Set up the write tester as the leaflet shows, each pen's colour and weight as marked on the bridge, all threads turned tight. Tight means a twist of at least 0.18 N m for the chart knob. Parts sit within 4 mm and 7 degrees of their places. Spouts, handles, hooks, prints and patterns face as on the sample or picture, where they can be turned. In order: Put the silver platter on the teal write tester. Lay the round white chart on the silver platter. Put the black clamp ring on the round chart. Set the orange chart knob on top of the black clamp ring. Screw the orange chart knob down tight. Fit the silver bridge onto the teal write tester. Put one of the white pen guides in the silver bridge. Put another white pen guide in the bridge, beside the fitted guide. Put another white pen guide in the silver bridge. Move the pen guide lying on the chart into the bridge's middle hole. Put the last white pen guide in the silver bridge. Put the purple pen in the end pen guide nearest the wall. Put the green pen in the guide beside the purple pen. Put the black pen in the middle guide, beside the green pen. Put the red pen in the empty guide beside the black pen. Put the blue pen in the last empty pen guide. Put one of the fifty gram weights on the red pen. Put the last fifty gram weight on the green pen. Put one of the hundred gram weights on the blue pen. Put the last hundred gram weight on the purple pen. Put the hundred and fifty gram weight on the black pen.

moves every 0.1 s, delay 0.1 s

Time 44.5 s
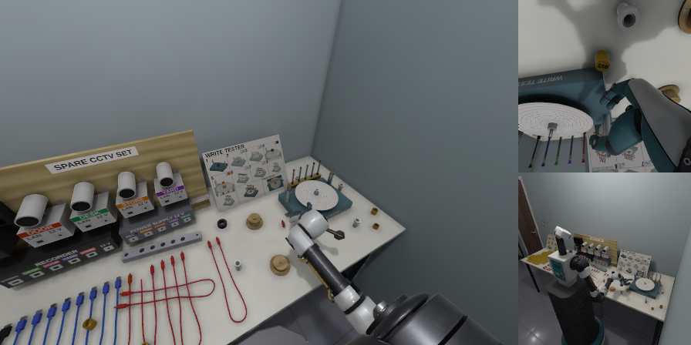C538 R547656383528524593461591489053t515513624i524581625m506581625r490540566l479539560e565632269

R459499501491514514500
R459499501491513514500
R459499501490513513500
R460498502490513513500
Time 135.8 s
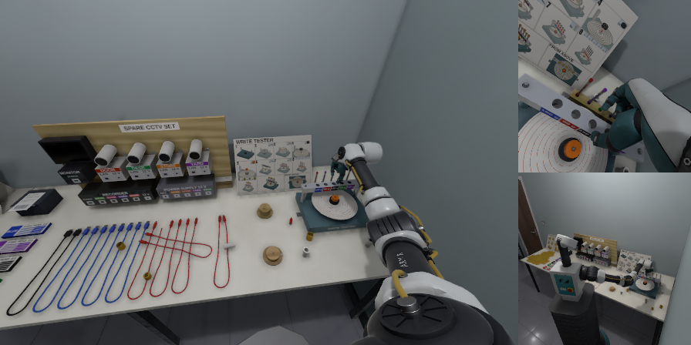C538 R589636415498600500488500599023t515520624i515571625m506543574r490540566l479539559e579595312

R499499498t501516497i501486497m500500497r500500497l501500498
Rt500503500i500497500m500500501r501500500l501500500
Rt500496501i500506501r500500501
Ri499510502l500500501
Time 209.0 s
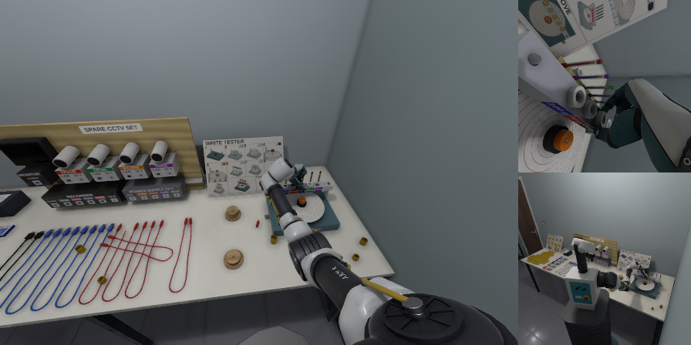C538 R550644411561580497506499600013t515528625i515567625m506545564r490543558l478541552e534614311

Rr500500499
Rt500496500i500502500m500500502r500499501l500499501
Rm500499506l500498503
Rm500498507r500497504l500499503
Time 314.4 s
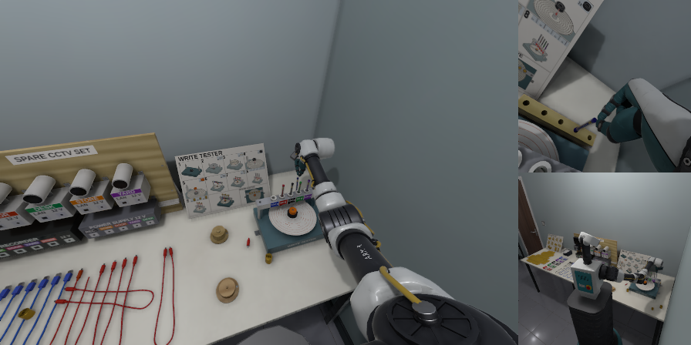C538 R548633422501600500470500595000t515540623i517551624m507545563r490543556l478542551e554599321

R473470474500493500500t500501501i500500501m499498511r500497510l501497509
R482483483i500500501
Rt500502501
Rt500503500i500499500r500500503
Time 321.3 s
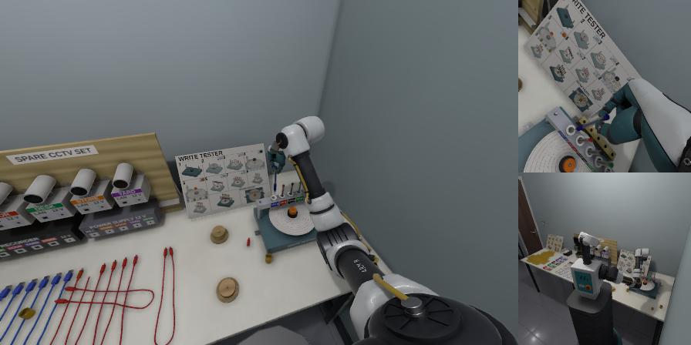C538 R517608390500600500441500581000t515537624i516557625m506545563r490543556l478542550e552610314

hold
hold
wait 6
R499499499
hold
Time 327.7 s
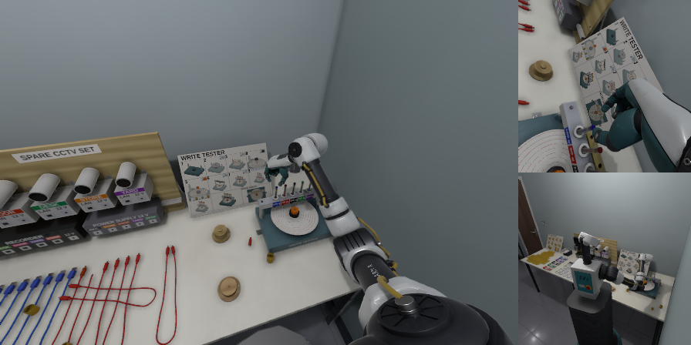C539 R517621390496600506412494547018t515524624i515570625m506544574r490541566l479539559e561610309

B486530549
B483536559
B479541568
B477545575
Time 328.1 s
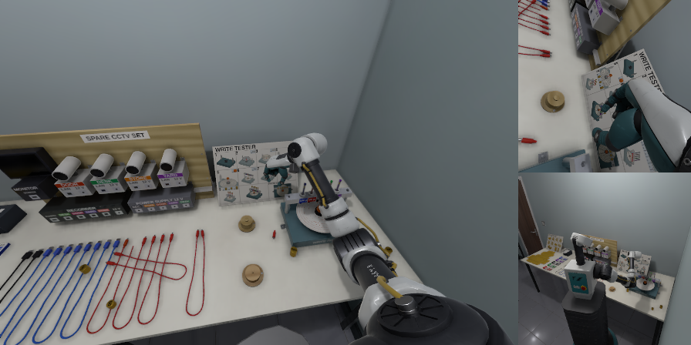C538 R517621390497600506412494546018t515524624i515570625m506544574r490541566l479539559e562610309

B476548579
B475549582
B475548581
B476547578
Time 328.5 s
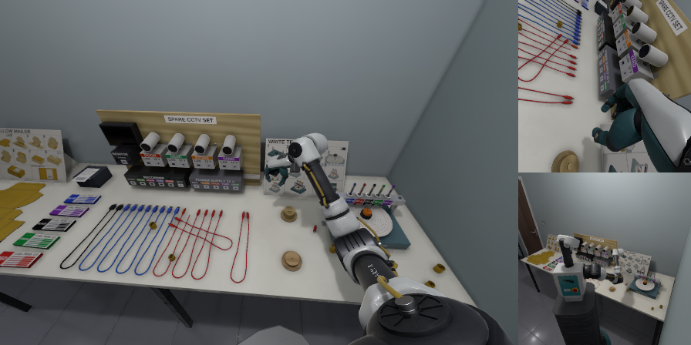C538 R518621390497600506412494546018t515524624i515570625m506544574r490541566l479539559e563610310

B477544573
B479540566
B482535558
B486529548
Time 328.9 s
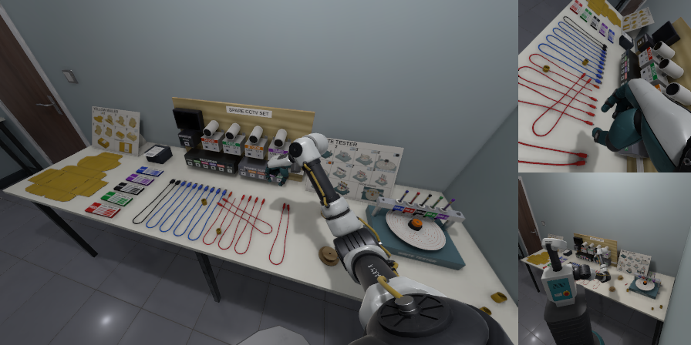C538 R518621391497600506412494546018t515524624i515570625m506544574r490541566l479539559e563609311

B490521535
B494514523
hold
hold
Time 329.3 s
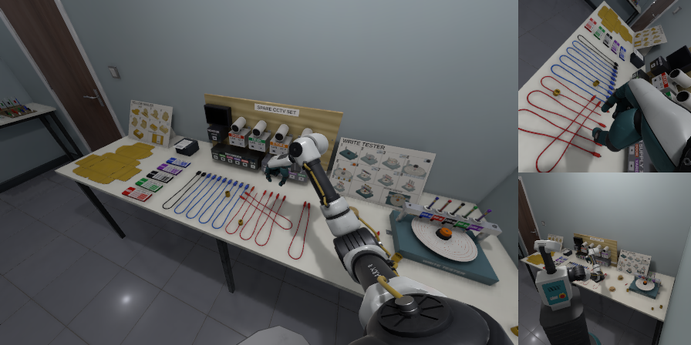C538 R518621391497600507412494546018t515524624i515570625m506544574r490541566l479539559e563609311

hold
hold
hold
hold
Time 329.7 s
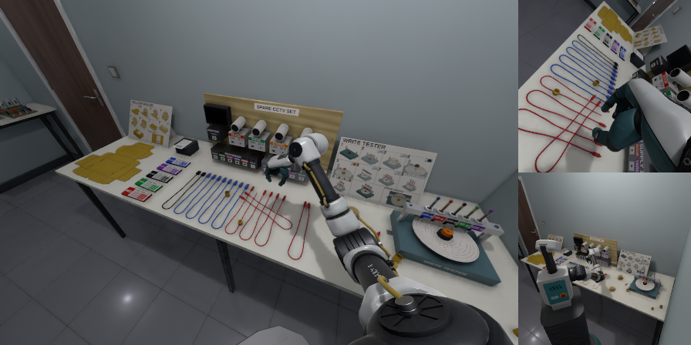C538 R517621390497600506412494547018t515524624i515570625m506544574r490541566l479539559e562609310

R491506497
R484517497499501500500
R473530495499502499500
R466537495499503499500
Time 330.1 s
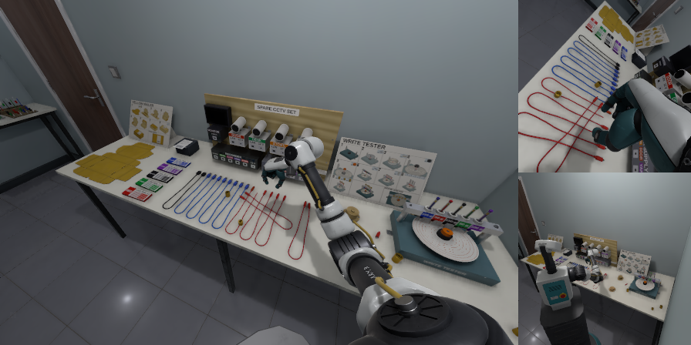C538 R512627390497600505412495548018t515524624i515570625m506544574r490541566l479539559e556613309

R461541493499502499500
R459543493498502499500
R460543493498503499500
R461543493499503499500
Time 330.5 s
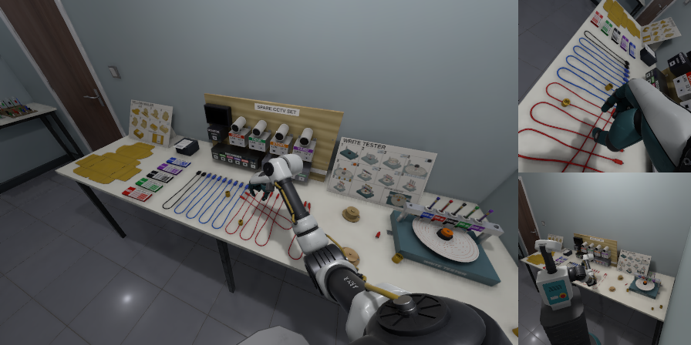C538 R498644388498600503414497550018t515524624i515570625m506544574r490541566l479539559e540620304

R461543493499503499500
R462543494499502499500
R468542495499502499500
R476540496499502499500
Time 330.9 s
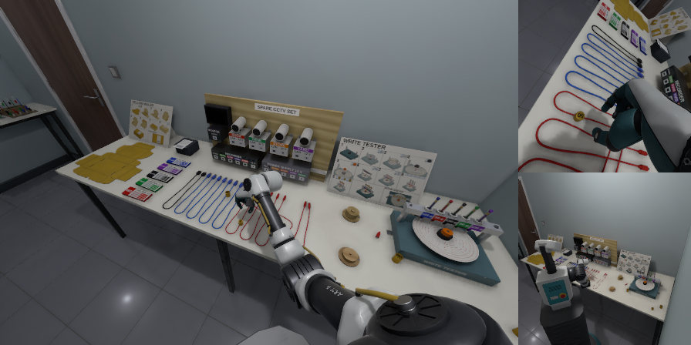C538 R484661386500600501415499553018t515524624i515570625m506544574r490541566l479539559e526622299

R486532497500502499500
R494522498
R499511498
hold
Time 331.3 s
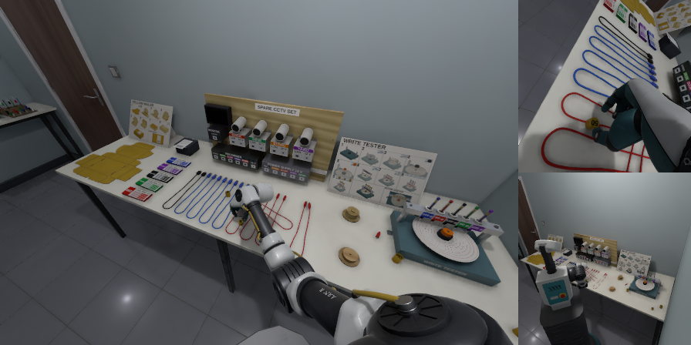C538 R481671385501600500416500555018t515524624i515570625m506544574r490541566l479539559e523623298

R499498499
hold
hold
hold
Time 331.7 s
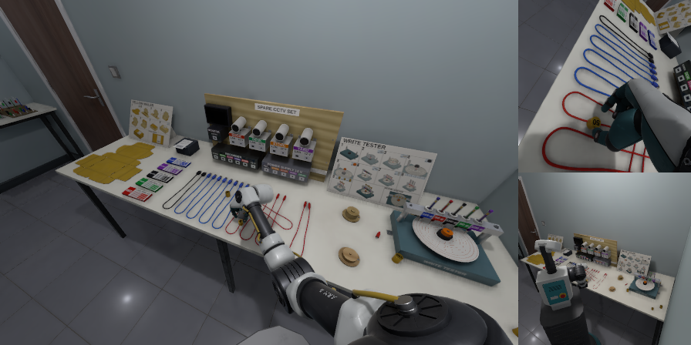C538 R480671385500600500416500555018t515524624i515570625m506544574r490541566l479539559e523623298

R500505500
R500512501
R500516501
R500513500t500504500i500496500
R500509499
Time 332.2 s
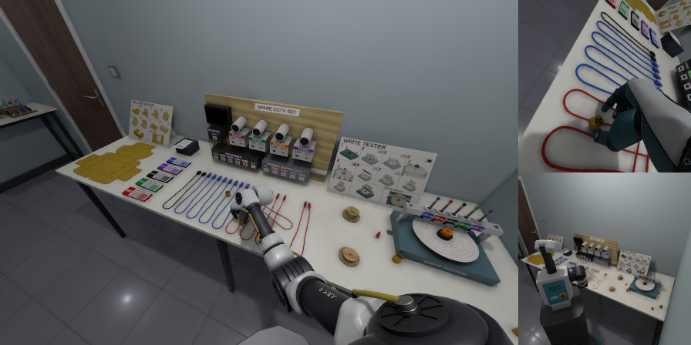C538 R480676386500600500416500555017t515524624i515570625m506544574r490541566l479539559e522622299

Ri500496500
Rt500503501i500495500
hold
Rt500503500i500495500
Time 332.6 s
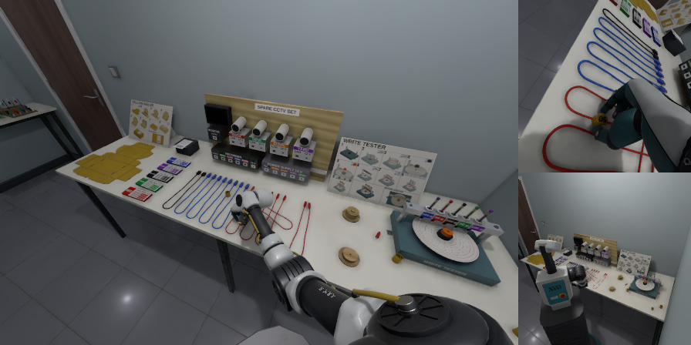C538 R480678386500600500416500555011t515528624i515564625m506544574r490541566l479539559e522622299

R499499499t500501499i500498499
Rt500506498i500494498m500500499r500500499
Rt501510497i502491497m500500497r500500497l500500497
Rt501512497i502490497
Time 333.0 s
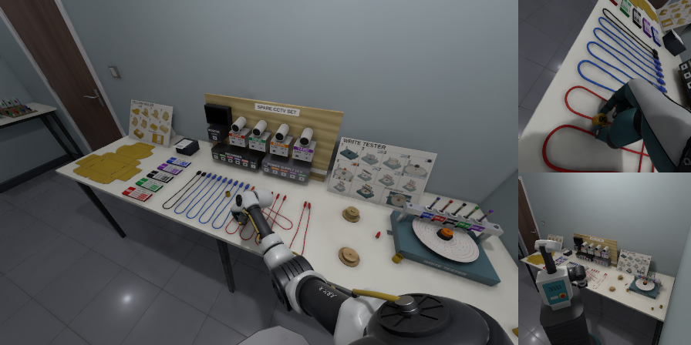C538 R480678386500600500416500555009t515530624i515562625m506544573r490541565l479539559e522622299

Rm500500497r500500497l501500497
Ri501490497m500500497r500500497l501501498
R500492499500501500500m500500497l501501498
R500480499500502500500m500500497r500500497l500500498
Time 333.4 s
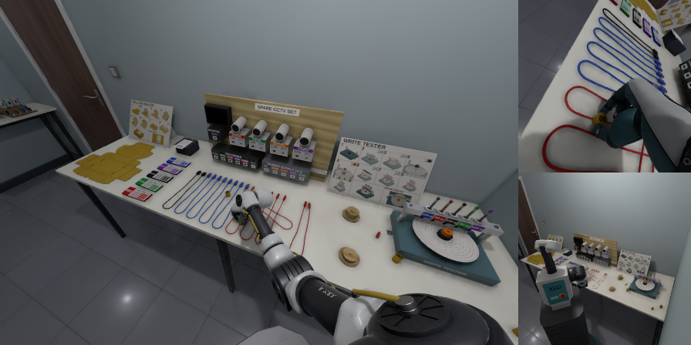C538 R480678386500600500416500555008t515530624i516562625m507544569r490541561l479540555e522622298

R500465502500504500500m500500497l500500498
R500451507500507500500m500500497r500501497l500500498
R500442514500509500500
R501439518500510500500m500500497r500501498l500501498
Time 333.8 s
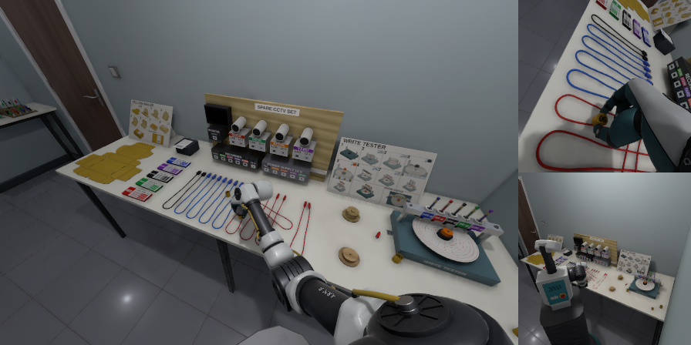C538 R481662389500600500421500561008t515530624i516562625m507544566r490541558l479540553e522621300

R502439521500509500500
R502441521500509500500m500501498r499501498
R501440521500509500500
R501440520500510500500
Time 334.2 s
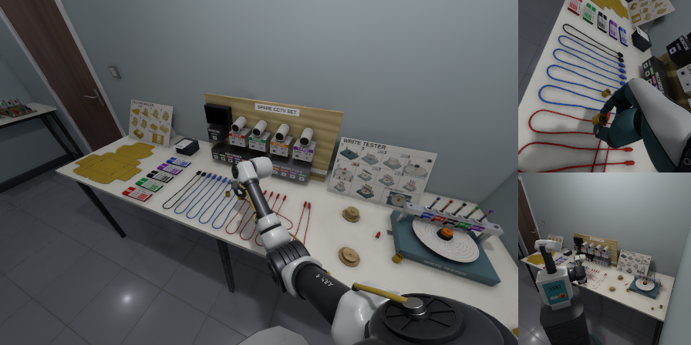C538 R481640397500600500429500571008t515530624i516562625m507545563r490542556l478541551e519614308

R501442519500509500500
R501447518500509499500
R501456515500507499500
R500466511500505500500
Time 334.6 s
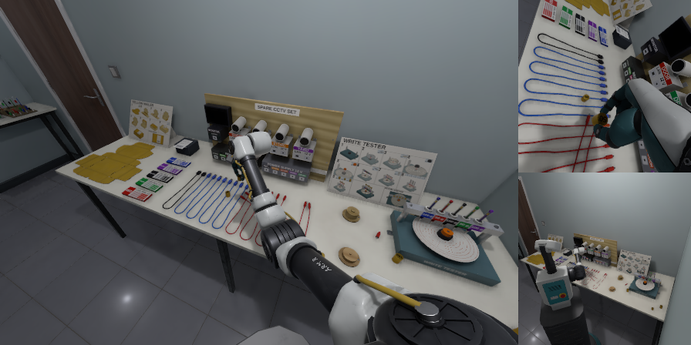C538 R482620405500600500438500578008t515530624i516562625m507545563r490542556l478541551e515603316

R500480505500503500500
R500490501
R499496499
hold
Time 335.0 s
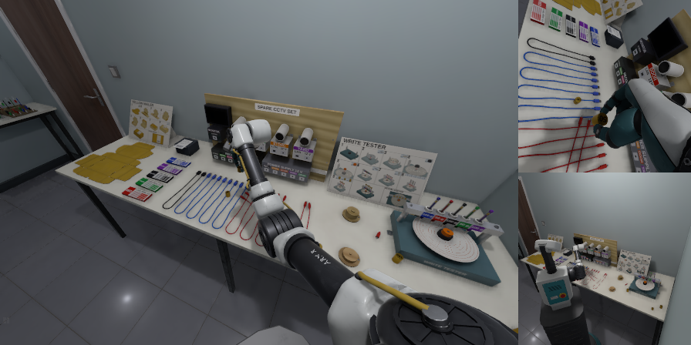C538 R482615406500600500440500580008t515530624i516562625m507545563r490542556l478541551e514600318

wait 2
B501497495
B502492485
B502487473
B503481463
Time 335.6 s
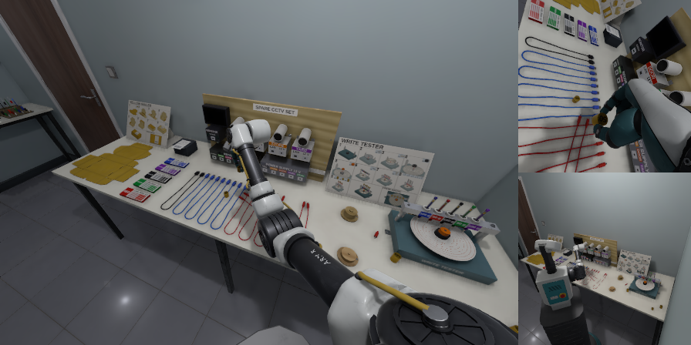C538 R483615407501600500440500580008t515530624i516562625m507545563r490542556l478541551e517600319

B504476452
B505471443
B504467435
B505463429
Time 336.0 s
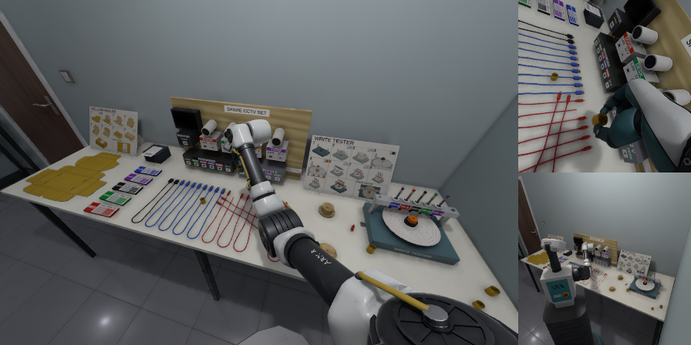C538 R483616406501600500440500580008t515530624i516562625m507545563r490542556l478541551e519600319

B505461423
B505459418
B505458416
B505458416
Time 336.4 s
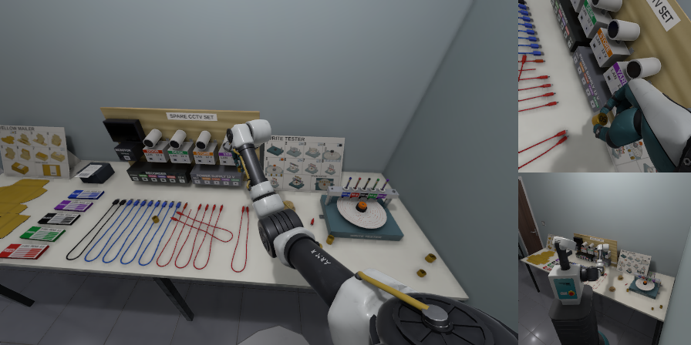C538 R483616406500600500440500580008t515530624i516562625m507545563r490542556l478541551e520600318

B505459417
B505460420
B505461422
B505463428
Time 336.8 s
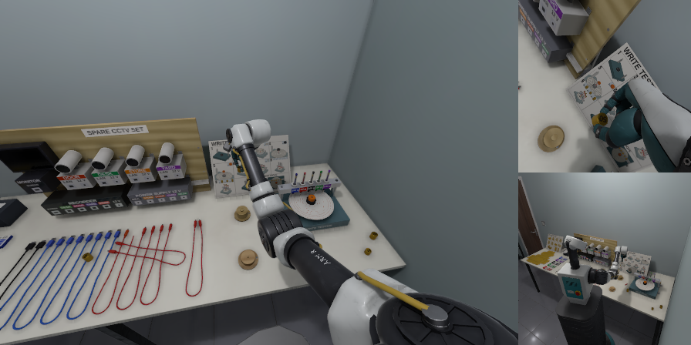C538 R482615406500600500440500580008t515530624i516562625m507545563r490542556l478541551e518600318

B505466434
B504471444
B503476451
R498497497 B503482462
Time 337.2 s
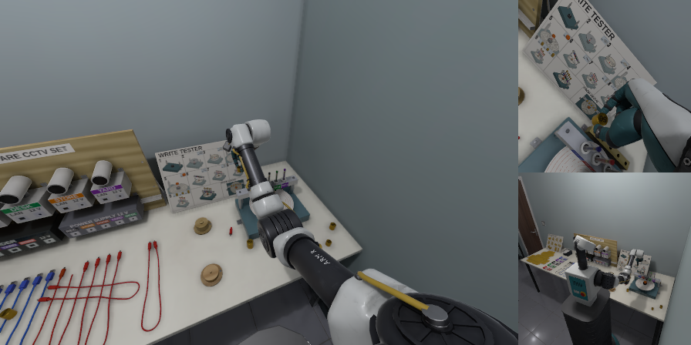C539 R482616406500600500440500580008t515530624i516562625m507545563r490542556l478541551e516600317

B503487473
B502492484
hold
hold
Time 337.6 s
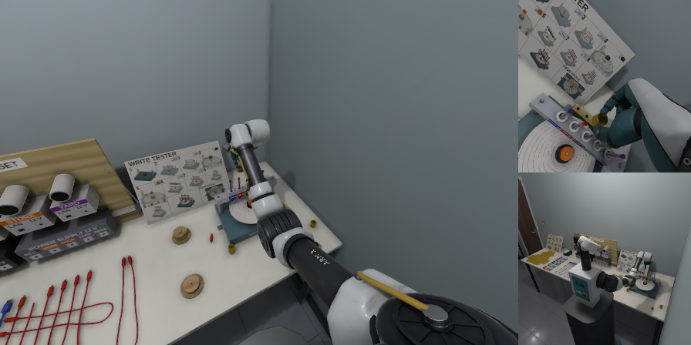C538 R481615406500600500440500580008t515530624i516562625m507545563r490542556l478541551e513600317

hold
hold
hold
R501503500
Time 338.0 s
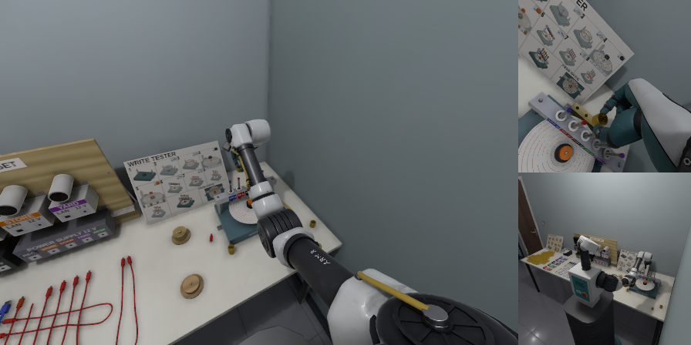C538 R482615406500600500440500580008t515530624i516562625m507545563r490542556l478541551e515600318

R500508500
R500510499
R500508499
R500504499
